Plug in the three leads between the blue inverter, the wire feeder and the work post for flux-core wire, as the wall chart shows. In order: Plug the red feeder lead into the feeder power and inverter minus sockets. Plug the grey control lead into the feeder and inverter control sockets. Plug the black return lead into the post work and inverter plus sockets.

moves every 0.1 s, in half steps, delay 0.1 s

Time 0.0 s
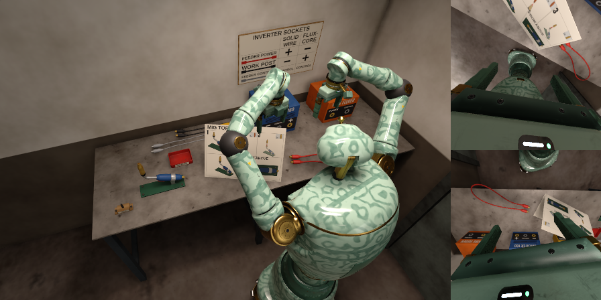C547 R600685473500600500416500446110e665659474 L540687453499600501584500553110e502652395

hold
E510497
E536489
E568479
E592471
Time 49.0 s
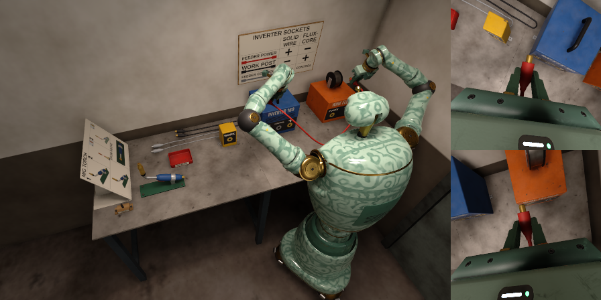C547 R665711565487592538595500532023e733695527 L546711525481593532586500551023e517675449

hold
R501518498 L501514498500502500500
R501540498498500499500 L500532500500504500500
R502570501 L501556503500508500500
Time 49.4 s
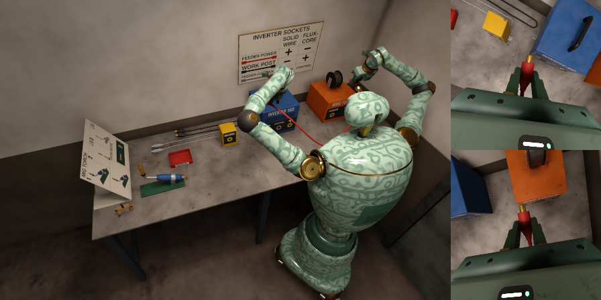C547 R665715565488592538595500532023e734698527 L546714525481593533586500550023e516676449

R504594499496500499500 L503578503498512499500
R504610499496502499500 L501592503498514499500
R503612499496502499500 L502598501498514499500
R501612496 L502600501500514500500
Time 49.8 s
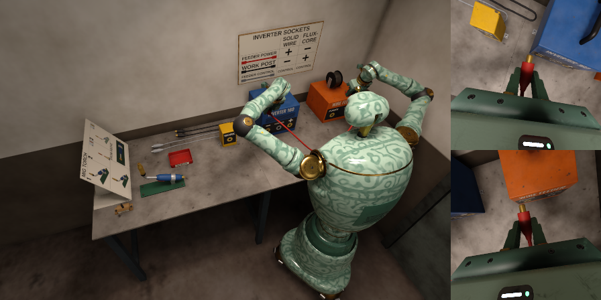C547 R666738565489593536595499531023e738710527 L546734526485593533591500542023e511685451

R503612497496500499500 L501600503500514500500
R504608499 L501596504500512500500
R501602503497500501500 L501590504500510500500
R501592504 L500582506500508500500
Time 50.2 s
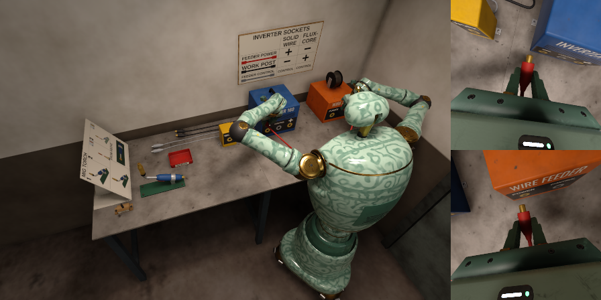C547 R666762565489594534595500531023e740721526 L547755527487593534594500534023e508695453

R500584506498500499500 L499574508
R499578510 L499566510500504500500
R497572509 L497560509
R497552508 L497544508
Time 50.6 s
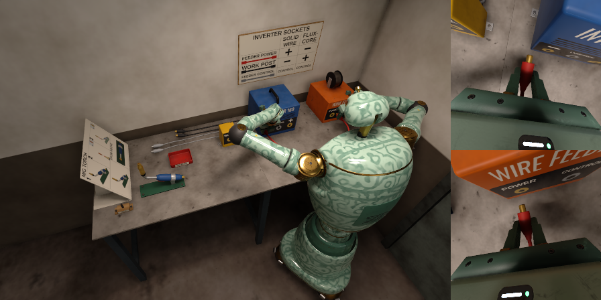C547 R666779567490594532595500531023e740728526 L546770530488593534595500531023e507703457

R501534504 L499526504
R502516501 L500510500
hold
hold
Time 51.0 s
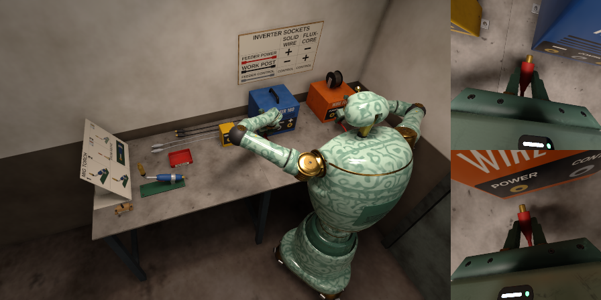C547 R666784568489594533595500531023e740730526 L546774530488593534595500531023e507704458

hold
R499498504 L507506504
R498500506 L518514510
R497502509 L528522518500502500500
R497502514 L535528522501502498500
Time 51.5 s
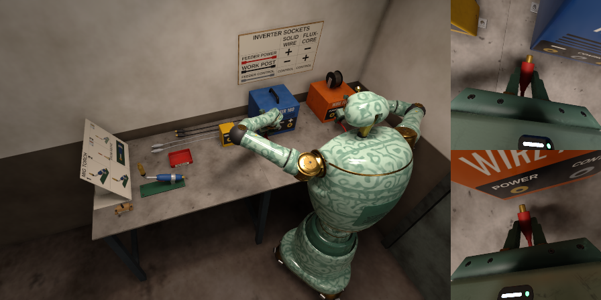C547 R666784569489594533595500531023e739731526 L548776532488593534595500531023e509706463

R497502516 L536532525
R497502514502498501500 L534532524
R497502514 L526526522
R497500514 L519516519500500500500
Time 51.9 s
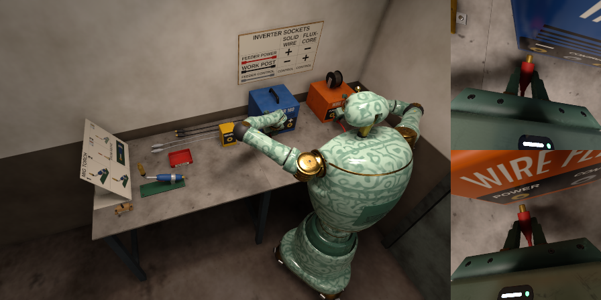C547 R665785572489594533595500532023e737731527 L556783538489593534595500530023e514709471

R496498513 L508508515
R496498513 L500502513
R496498513 L496498513
R496498513 L496498513
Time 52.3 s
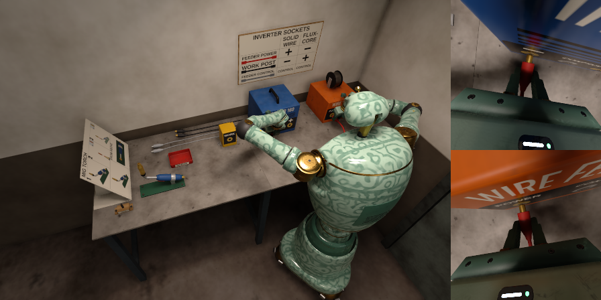C547 R664785576489594533595500532023e736732528 L557785541489593534595500531023e516710474

R496498513 L495498515
R494498519 L495500520
R492498523 L495500521
R492498523 L494500523
